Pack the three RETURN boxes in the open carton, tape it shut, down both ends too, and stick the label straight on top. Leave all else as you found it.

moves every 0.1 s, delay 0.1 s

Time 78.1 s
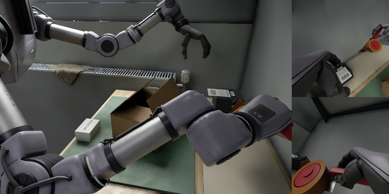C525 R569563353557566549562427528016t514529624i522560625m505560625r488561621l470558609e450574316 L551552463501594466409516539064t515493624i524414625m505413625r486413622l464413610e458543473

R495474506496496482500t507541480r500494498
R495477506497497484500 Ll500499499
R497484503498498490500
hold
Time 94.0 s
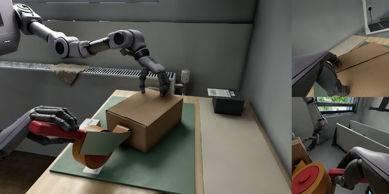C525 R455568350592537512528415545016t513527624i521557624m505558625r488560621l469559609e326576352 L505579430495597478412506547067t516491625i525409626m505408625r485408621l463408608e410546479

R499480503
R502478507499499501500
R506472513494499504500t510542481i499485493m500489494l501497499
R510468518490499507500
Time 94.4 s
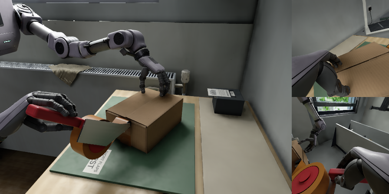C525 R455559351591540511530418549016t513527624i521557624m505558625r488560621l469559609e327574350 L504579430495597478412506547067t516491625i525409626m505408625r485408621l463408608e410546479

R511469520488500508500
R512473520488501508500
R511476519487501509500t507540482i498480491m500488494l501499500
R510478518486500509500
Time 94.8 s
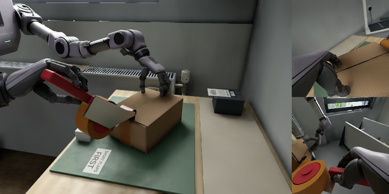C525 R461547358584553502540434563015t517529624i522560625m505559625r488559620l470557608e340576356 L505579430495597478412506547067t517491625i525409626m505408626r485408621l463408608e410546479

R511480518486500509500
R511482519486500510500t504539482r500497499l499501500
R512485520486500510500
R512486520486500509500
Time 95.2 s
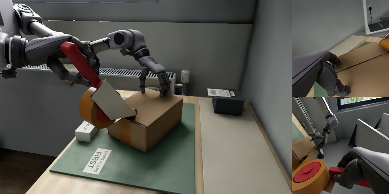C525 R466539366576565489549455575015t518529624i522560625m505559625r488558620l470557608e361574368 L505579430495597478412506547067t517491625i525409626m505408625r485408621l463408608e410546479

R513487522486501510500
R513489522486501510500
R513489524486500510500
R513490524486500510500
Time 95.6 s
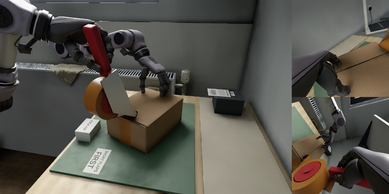C525 R472534374565571474554480582015t517529624i522560625m505559625r488558620l470558608e381565385 L505579430495597478412506547067t517491625i525409626m505408625r485408621l463408608e410547479

R514492525485500510500
R512496522487500509500t503539483l499501500
R506502514492500505500
R502506507497500502500
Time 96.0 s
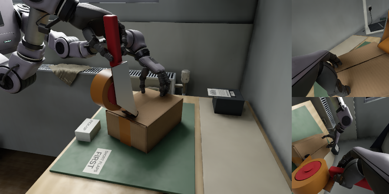C525 R478531383556573461555503584015t518530625i522561625m505559625r488558620l470558608e393553403 L505579430495597478412506547067t517491625i525409626m505408626r485408621l463408608e410547479

R502506506499500501500
R504504509t502539482i498478490m500488494 Lt498509500i500499500l500502501
R507503515 Lt498511500r500499500
R510502518 Lt497512499l500501501
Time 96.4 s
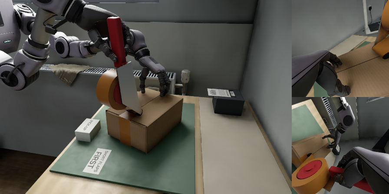C525 R481532387555573460555505584015t518529625i522560625m505558624r488557620l469559608e394552407 L505579430494597478412506547068t517491625i525408626m505408626r485408621l463409608e410546479

R511502520 Lt497514499l500499500
R511502521 Lt497515498
R511502522t501539481 Lt496516498
R512503521499500501500 Lt496517498
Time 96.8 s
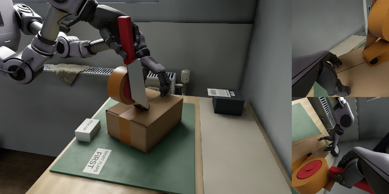C525 R487533395555573460555505584015t518529625i522560625m505558624r488557620l469559608e396549414 L505579430495597478412506547069t516492625i525408626m505408626r485407621l463409608e410546479

R511503520 Lt496518498
R511503521 Lt496518497
R511502521 Lt496517497
R508502518t500540481r500500501 Lt497515497
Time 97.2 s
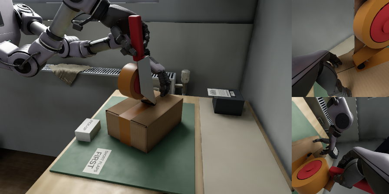C525 R493533404555573459555506584015t517529625i522560625m505558624r488557620l469559608e397545420 L505579430494597478412506547076t515499625i525408626m505408626r485407621l463409608e410546479

R503502510 Lt497513497
Lt497509497
Ri498479491r500498499
Lt497505498
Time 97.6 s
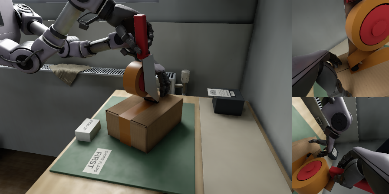C525 R495533407555573459555505584015t516529625i522560625m505558624r488558621l469559608e397543423 L505579430494597478412505547082t515505623i525408626m505408626r485407621l463409608e410546479

Lt497504499
L495510502t497506499i500497500m500497500r500497500l499497499
R497493500500500500500 L494495503t498508499i501494500m500493500r499494500l499495498
R496481498502500499500 L492475506t498511498i501491500m500490499r499491500l498493497
R494471493503500498500 L488467515498504497500t501506500m500489500r499490500l498492496
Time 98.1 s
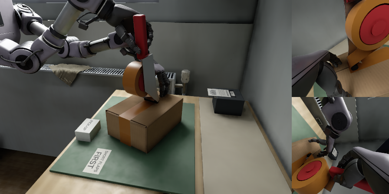C525 R495532407555573460555505584015t516529625i522560625m505559624r488558621l469559608e398543422 L503579431493597478412504547089t513509623i525405626m505404626r485404622l462406607e410547479

R494466488504500496500 L484473526498509495500t502501501i501493499r499492500
R490469484505500496500 L479487532499513494500
R485472482506500496500 L476495532499515494500t501499501
R484474480506500496500 L477498530498517494500
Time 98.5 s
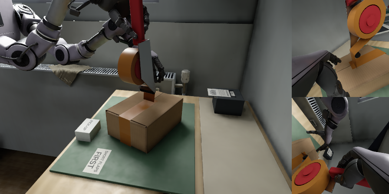C525 R493521404558573464555498584015t514529625i522560625m505560625r488559621l469559608e399539417 L498568439497597477417510554096t514514622i526397625m505394626r484394622l460399604e407557482

R485476479505499496500 L479498529498517493500
R489485477503497498500 L481498528498517493500
R492494472501495500500 L480499528498517494500
R495501472498493501500 L480499528498517494500
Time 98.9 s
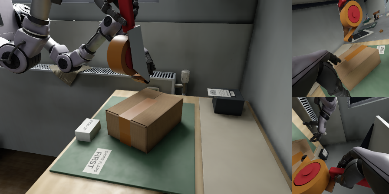C525 R485510394563572471553488584015t514529625i522560625m505560625r488560621l469559608e399538406 L487567453502597474436521574096t515513623i526396625m505393626r484393622l460398603e404568492

R496503474497491501500 L480499528498517494500
R498504478497489501500 L481499528498517494500
R500505480496489501500 L481500528498517493500
R501507482495489502500t504539481i498480491 L481500528498517493500
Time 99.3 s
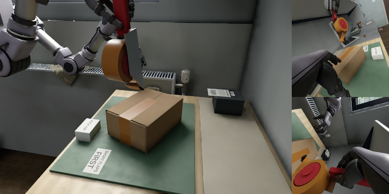C525 R484511383565572477541491591015t514529625i522560625m505560625r488560621l469559608e397536394 L478567465505595471458529586096t515513623i526396625m505393626r484393622l460398603e404575507

R502508484495489502500 L482500526498517494500
R502505489497493501500 L488499518498512496500
R501501496499497501500 L495500507
R500499499
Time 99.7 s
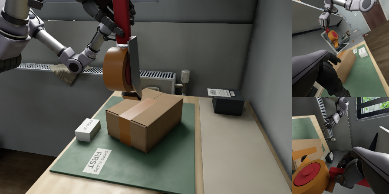C525 R484515377566573483528498596015t514529625i522560625m505560625r488560621l469559608e396532387 L471567475507594467481534592096t515513623i526396625m505393626r484393622l460398603e403578523

L501500500
Rt505539482r500495498
hold
hold
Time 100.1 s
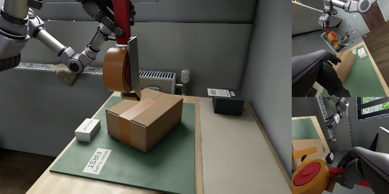C525 R484515376566573483527498596015t514529625i522560625m505560625r488560621l469559608e396531387 L471567475507594466482534592096t515513623i526396625m505393626r484393622l460398603e403578524

R502498500 L501500500
R503498500
hold
R500499500499500500500
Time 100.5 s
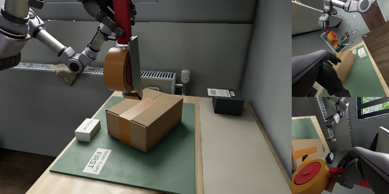C525 R485515376566573483527498596015t515529625i522560625m505560625r488559621l469559608e396531387 L471567475507594466482534592096t515513623i526396625m505393626r484393622l460398603e403578524

hold
hold
Lt511493502i501493498m500499499
Lt541469500i502483492m500489497r500495498l500499499
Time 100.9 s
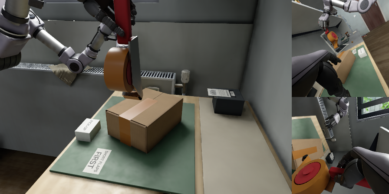C525 R485515376566573483527499596015t515529625i522560625m505560625r488559621l469559608e396531387 L471567475507594466482534592096t515513623i526396625m505393626r484393622l460398603e403578524

Lt559438485i503469480m500476494r499486495l499493496
Lt547416464i503471479m500465486r497472485l497486489
Lt504414453i502482485m500470484r497470481l496483486
Lt483442466m500479484r498480484l497486487
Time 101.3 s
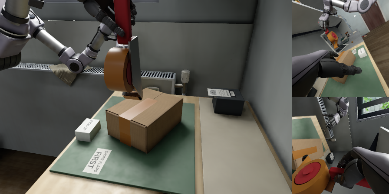C525 R485515376566573483527499596015t515529625i522560625m505560625r488559621l469559608e396531387 L471567475507594466482534592073t576456610i529367608m505369619r482378616l459393600e403578524

Lt481474485i501496495m500492493r499493494
Lt488492498i500499498m500503502r500500499
Lt493504508i499508508m500537520r502519514l500499498
Lt489512514i498519516m500590509r507571517l507533514
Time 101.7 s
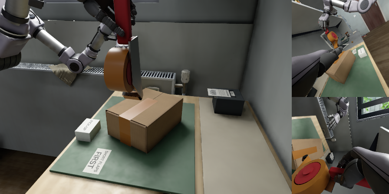C525 R485515376566573483527499596015t515529625i522560625m505560625r488559621l469559608e396531387 L471567475507594466482534592029t561399576i530359600m505351606r480359602l457382590e403578524

Lt481518515i497524517m500601464r509599481l515572500
Lt476516510i498516510m500569442r506579447l515576468
Lt483511504i499510505m500522454r502534445l509546453
Lt491511500i499506503
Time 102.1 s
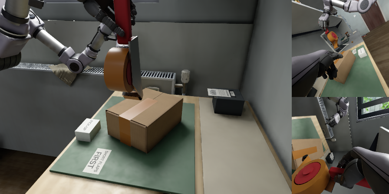C525 R485515376566573483527499596015t515529625i522560625m505560625r488559621l469559608e396531387 L471567475507594466482534592000t542411594i527383618m505459585r489459590l471452591e403578524

Li499506503m500500493l500501488
Lt498510495m500499495r500499495l500500495
Ll500499496 B507497501
Lr500499497l500499497 B520492503
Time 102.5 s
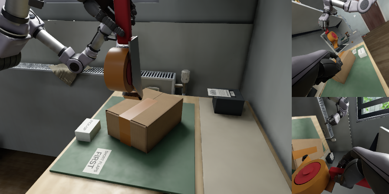C525 R485515376566573483527499596015t515529625i522560625m505560625r488559621l469559608e396531387 L471567475507594466482534592000t533418594i527389621m505461565r489464562l473465558e403578524

Lt500502500 B534486505
B543481507
L504498498 B546480507
B540483506
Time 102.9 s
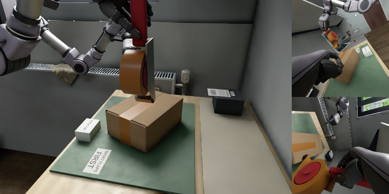C525 R497515371566573484526499597015t515529625i522560625m505560625r488559621l469559608e409531380 L482567470507594466481534592000t533422595i526390621m505460564r489463559l473464555e413578517

B528488504
B513495502
hold
hold
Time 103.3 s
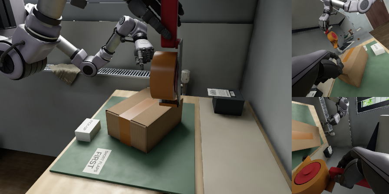C525 R511514364566573484524499597015t515529625i522560625m505559625r488559621l469559608e421531373 L494567463508594466480535592000t533422595i526390621m505460564r489463559l473464555e424578510

hold
hold
hold
hold
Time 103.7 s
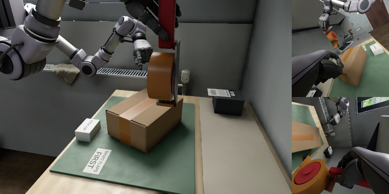C525 R509515365566573484524499597015t515529625i522560625m505560625r488559621l469559608e421531373 L493567464508594466479534592000t533422595i526390621m505460564r489463559l473464555e423578510

hold
R499518500 L499518500
R499537500500501500500 L498537500
R497547500 L495546501
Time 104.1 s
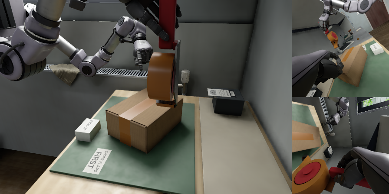C525 R509517365566573484524499597015t515529625i522560625m505560625r488559621l469559608e420533373 L493570464508594466480534592000t533422595i526390621m505460564r489463559l473464555e422579510

R496544500 L495545501
R498543499500501500500 L497543501
R498540500 L499540499
R491524505 L504525496
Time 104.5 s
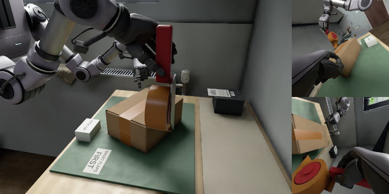C525 R508538365566573484526498597015t515529625i522560625m505559625r488559621l469559608e415549374 L491589464507594466479534592000t533422595i526390621m505460564r489463559l473464555e413587511

R484507508501500500500 L510509492
R482498505 L515499494501498500500
R480498500 L517498497501496500500
R478499499500501501500 L516499498500495500500
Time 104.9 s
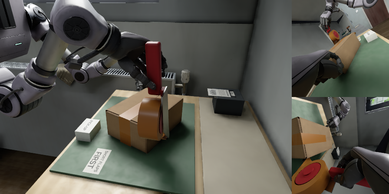C525 R502544367566573484526497596015t515529625i522560625m505559625r488559621l469559608e411559374 L495596462507594467478534592000t533422595i526390621m505460564r489463559l473464555e414587508

R477500500501501501500 L515500497500494500500
R478500501 L517500495500494500500
R480499502 L518500493500495499500
R481498503501500501500 L519499491500495499500i500498499
